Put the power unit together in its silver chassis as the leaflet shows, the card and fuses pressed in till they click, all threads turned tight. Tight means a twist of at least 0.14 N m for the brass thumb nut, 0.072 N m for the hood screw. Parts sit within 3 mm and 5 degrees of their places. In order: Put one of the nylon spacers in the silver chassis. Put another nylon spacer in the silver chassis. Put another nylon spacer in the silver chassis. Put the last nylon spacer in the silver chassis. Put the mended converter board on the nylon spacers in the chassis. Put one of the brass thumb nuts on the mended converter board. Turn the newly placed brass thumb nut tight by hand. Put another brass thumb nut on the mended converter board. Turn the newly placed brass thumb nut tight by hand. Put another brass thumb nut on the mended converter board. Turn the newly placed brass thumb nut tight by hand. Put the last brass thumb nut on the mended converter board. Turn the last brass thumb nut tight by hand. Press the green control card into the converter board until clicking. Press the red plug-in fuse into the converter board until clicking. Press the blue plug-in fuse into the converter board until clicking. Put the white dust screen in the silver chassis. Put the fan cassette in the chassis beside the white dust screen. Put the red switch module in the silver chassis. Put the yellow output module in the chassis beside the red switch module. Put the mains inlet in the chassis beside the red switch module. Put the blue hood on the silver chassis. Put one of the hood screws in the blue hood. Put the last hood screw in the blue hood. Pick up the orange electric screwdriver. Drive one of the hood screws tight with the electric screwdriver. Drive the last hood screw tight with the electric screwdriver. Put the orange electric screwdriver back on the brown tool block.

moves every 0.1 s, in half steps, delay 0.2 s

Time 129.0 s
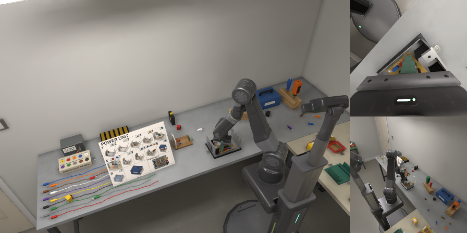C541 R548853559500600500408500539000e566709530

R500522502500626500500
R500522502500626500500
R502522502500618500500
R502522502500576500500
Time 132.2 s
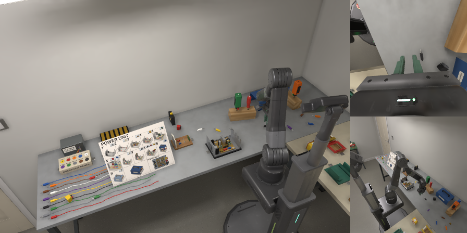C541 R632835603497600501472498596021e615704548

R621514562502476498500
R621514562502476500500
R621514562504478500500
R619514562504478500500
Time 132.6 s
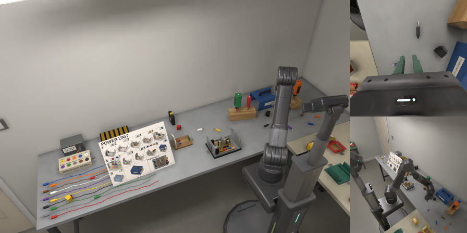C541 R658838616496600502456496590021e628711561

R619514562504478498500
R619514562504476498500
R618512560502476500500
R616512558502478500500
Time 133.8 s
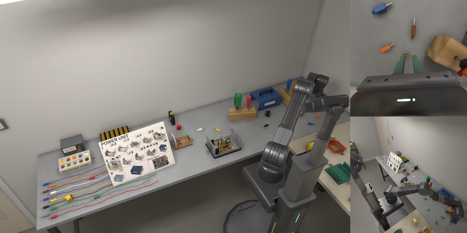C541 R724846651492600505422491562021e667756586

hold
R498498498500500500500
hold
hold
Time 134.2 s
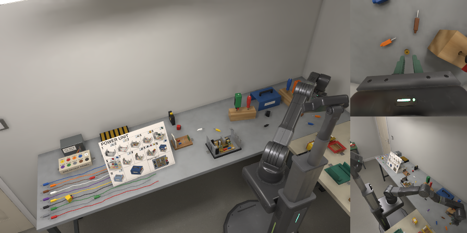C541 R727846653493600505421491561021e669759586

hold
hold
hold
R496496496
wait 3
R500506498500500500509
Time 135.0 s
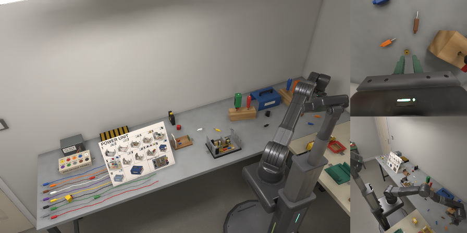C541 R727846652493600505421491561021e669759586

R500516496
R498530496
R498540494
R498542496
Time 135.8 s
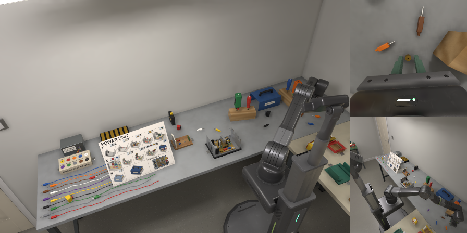C541 R727858652493600505421491561030e670763588

hold
hold
R500498498500500500470
hold
hold
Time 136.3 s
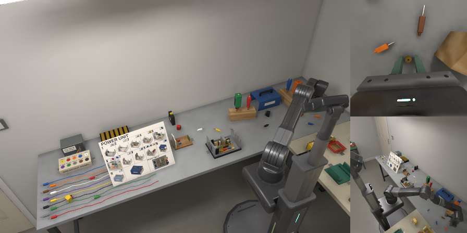C541 R727859652493600505421491561030e670764588

hold
hold
hold
hold
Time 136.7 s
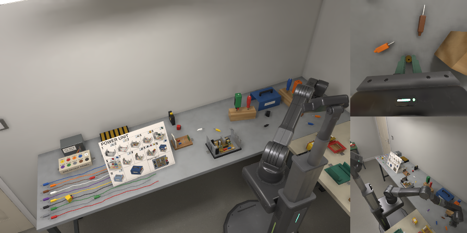C541 R727859652493600505421491561016e670765588

hold
R498488496
R498474496
R498452498
R496436498
R489434493500494500500
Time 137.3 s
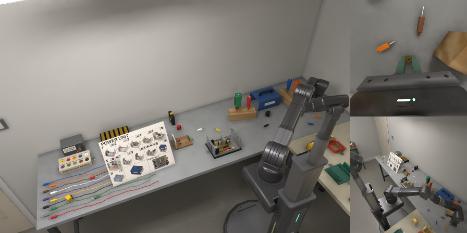C541 R727856652493600505421491561016e670763588

R477444486500488498500
R454464474502478498500
R433478460502468498500
R412484449500458496500
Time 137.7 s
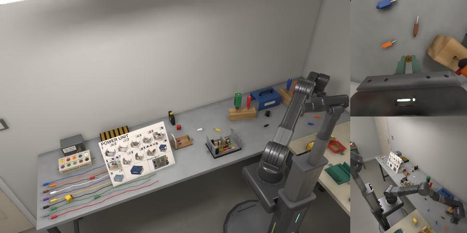C541 R724844650493600505418492556016e667755585

R394486443500450496500
R387486439502444496500
R385486434502442498500
R383486434500442498500
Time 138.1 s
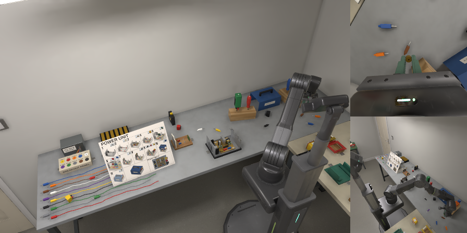C541 R704841640494600504404493526016e656736578

R383488434500444496500
R383488436500444496500
R383486436500442498500
R383486436500442498500
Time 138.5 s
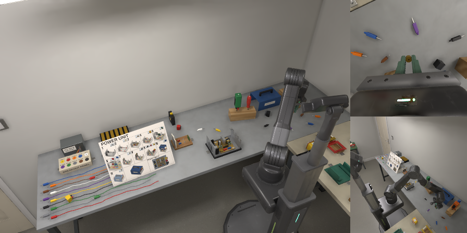C541 R680838626496600504401496484016e642721569

R385486434500444498500
R385486434500444498500
R383486436500442498500
R383488436500442498500
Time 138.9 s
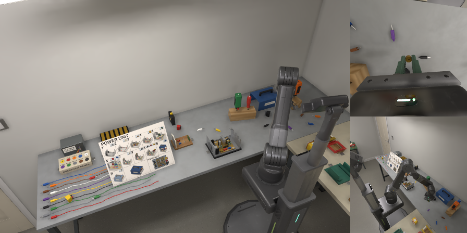C541 R655836613497600502417499444016e628710558

R383488436500444498500
R383488436500444498500
R383486436498442500500
R385486438498442500500
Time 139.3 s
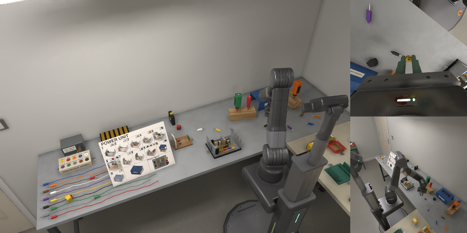C541 R630833600499600502448501415016e615703545

R385488438500444500500
R383488438500444500500
R383488436498444500500
R387488439498444500500
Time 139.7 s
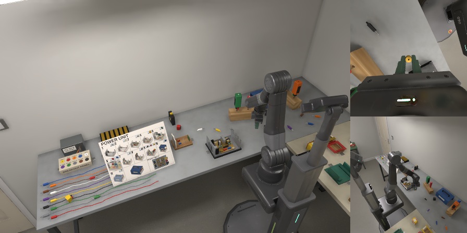C541 R605831586500600501488501401016e606698532

R392488443498446500500
R404488452498454502500
R415490459498460502500
R433498466498468502500
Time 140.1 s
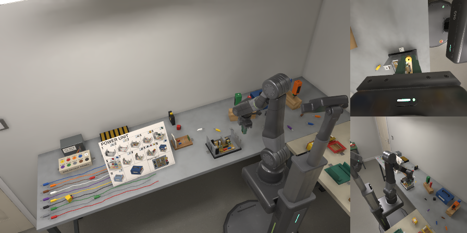C541 R582828574501600500528500404016e602697521

R448512474500476502500
R467536485500486502500
R484556495
R496570500
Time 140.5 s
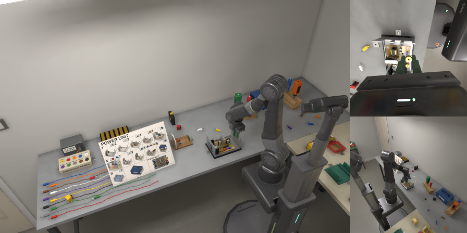C541 R569830567500600500548500413016e598697519

R500574500500500500500
R500566500
R500554500
R502536500
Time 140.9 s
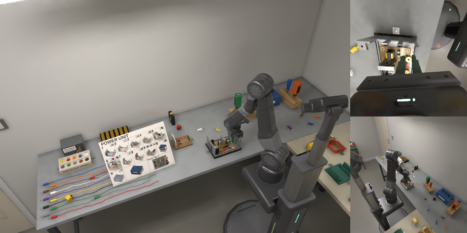C541 R568845566500600500550500413016e585701529

R502522500
hold
R500502498
hold
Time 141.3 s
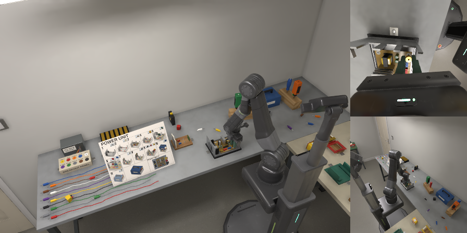C541 R568852567500600500549500413016e577706537

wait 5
R502500500
R504500500
R504500500
hold
hold
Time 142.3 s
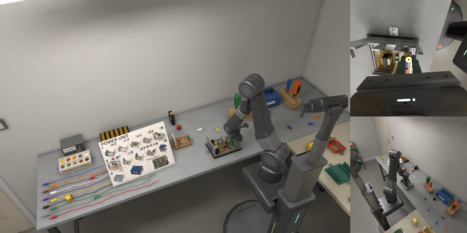C541 R568852567500600500549500413016e577706537

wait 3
R502500500
R502502502
R502504502
R502504500
R502504498
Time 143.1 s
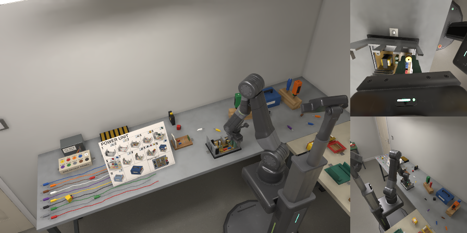C541 R568852567500600500549500413016e577706537

R502504498
R500504500
hold
R500502500
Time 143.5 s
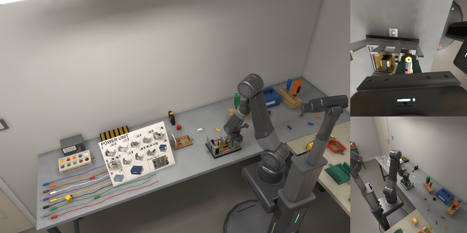C541 R569854567500600500549500413016e576707538

hold
hold
R500502500500518500500
R500502500500540500500
R500502500500558500500
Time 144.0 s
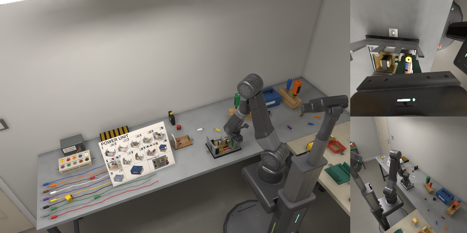C541 R569854567500600500548500412016e575707539

R500502500500566500500
R500502500502562500500
R500502500502550500500
R500502500500530500500
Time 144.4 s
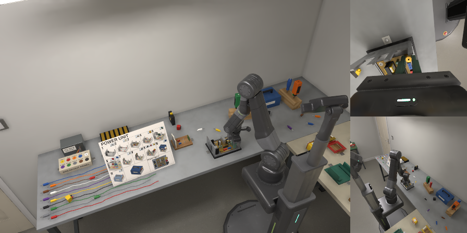C541 R569854567500600500509500400016e576707539

hold
hold
R500502500500500500510
R500502500500500500506
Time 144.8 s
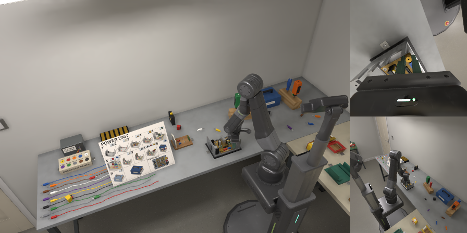C541 R569854567500600500491500400016e575707539

hold
hold
hold
hold
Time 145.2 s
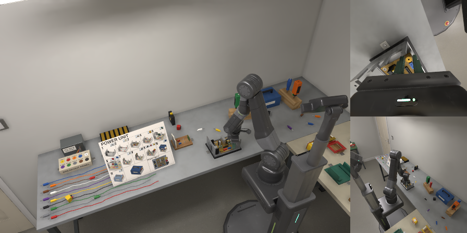C541 R568854567500600500491500400022e575707539

R502490500
R500482500
R500486498
R500494498
hold
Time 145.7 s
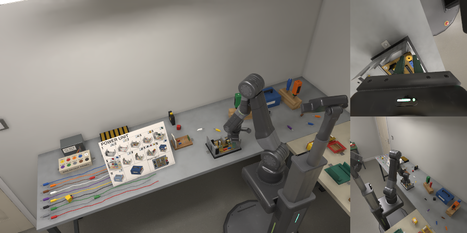C541 R568852567500600500491500400022e577706537

hold
R502500500500500500478
R502500500502496500500
R500500500502472500500
R500500498500446500500
R502500498500426500500
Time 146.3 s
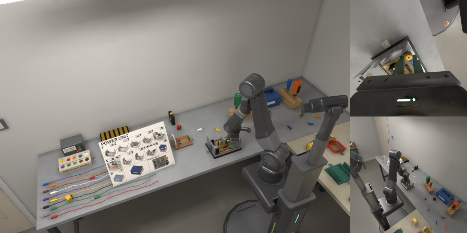C541 R568852567500600500492500400022e577706537

R502500500500422500500
R502500500500448500500
R500502500
R500506498500506500500
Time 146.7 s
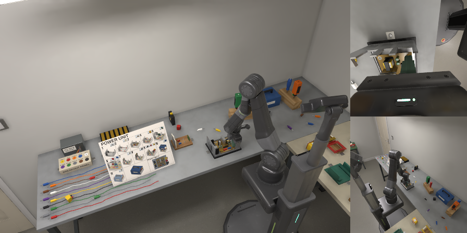C541 R568852567500600500539500408000e577706537

R500508498500526500500
R502506500500560502500
R502506500500592502500
R502506498500608500500
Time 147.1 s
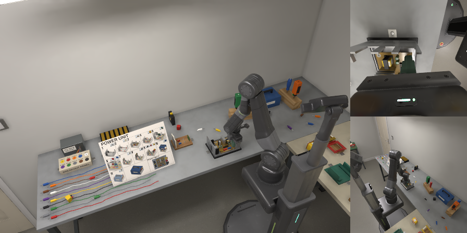C541 R568852567500600500539500408000e576706537

R502506498500612500500
R502506498500612500500
R500506498500612500500
R500506498500612500500
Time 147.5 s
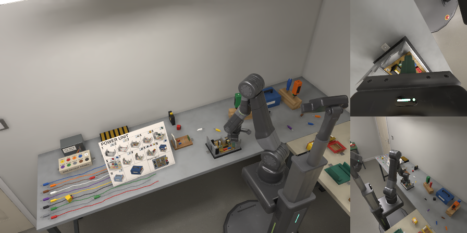C541 R568852567500600501469500405000e577706537

R500506498500612500500
R500506498500612500500
R500506500500612500500
R500506500500612502500
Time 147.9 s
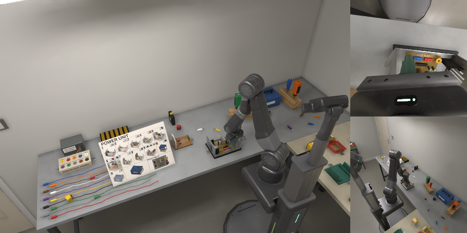C541 R568852567500600501410501457000e577706537

R500506500500612502500
R500506500500612500500
R498506500500612500500
R498506500500612500500
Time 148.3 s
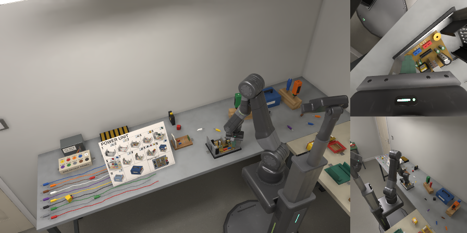C541 R569852567500600500407500536000e577706537

R500506500500612500500
R500506502500612500500
R500506502500612500500
R500506502500612500500
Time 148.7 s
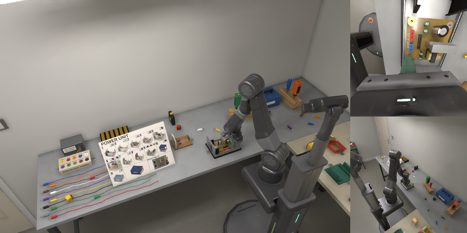C541 R568852567500600500461500592000e577706537

R500506502502604500500
R500506502502566500500
R500506502500526500500
hold
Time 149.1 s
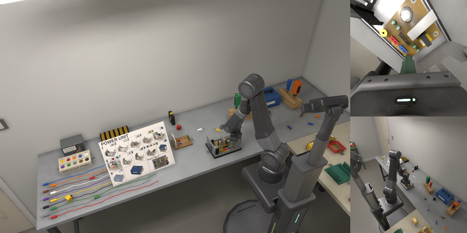C541 R568852566500600500538500592000e577706537

hold
R500500502500492500500
R500496502500474500500
R502494500500438500500
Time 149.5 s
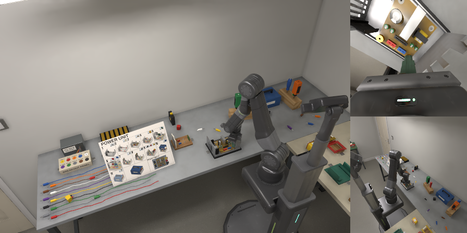C541 R568852566500600500548500588000e577706538

R502496498500402502500
R502498498500384502500
R502500500500380500500
R500500500500378500500
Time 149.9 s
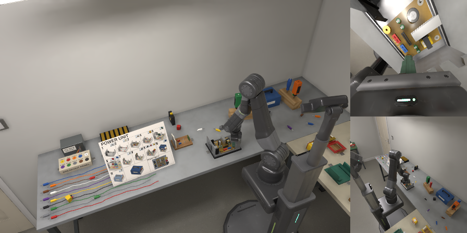C541 R568852567500600500518500598000e577706537

R500500500500378500500
R502500500500380500500
R502500498500380500500
R500500498500378500500
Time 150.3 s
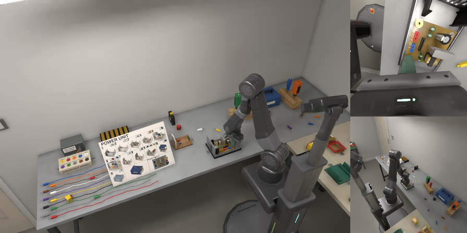C541 R568852567500600500427500568000e577706537

R500498500500378500500
R502498500500380500500
R502500500500380500500
R502500498500380500500
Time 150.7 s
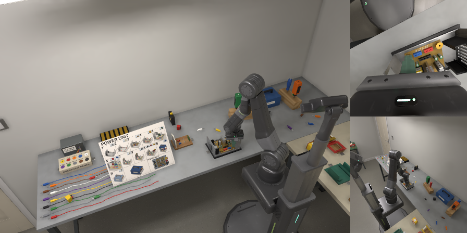C541 R568852567500600500400500497000e577706537

R500500498500378500500
R500500500500378500500
R502500500500380500500
R502498500500380500500
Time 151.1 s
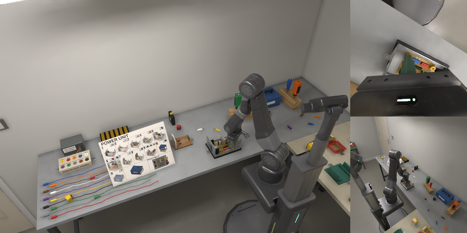C541 R568852567500600500448500415000e577706537

R502498498500380500500
R500500498500378500500
R500500500500378500500
R500500500500380500500
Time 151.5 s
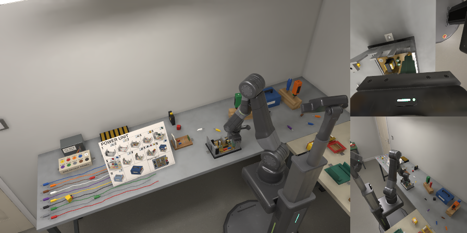C541 R568852567500600500523500403000e577706537

R502500500500380500500
R502500498500380500500
R502498500500378500500
R502500500500378500500
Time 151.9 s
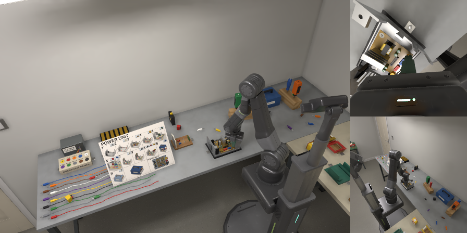C541 R568852567500600500590500456000e577706537

R500504500500390500500
R500506498500438500500
R500506498500498502500
R502506498500558502500
